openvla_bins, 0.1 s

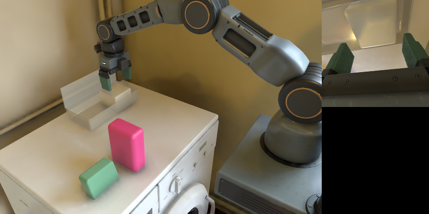R -158 -95 1007, 1 83 56, 59 -46 66, 92. Camera 582, -1 -83 -55

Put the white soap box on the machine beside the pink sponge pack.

127 133 133 128 128 128 251
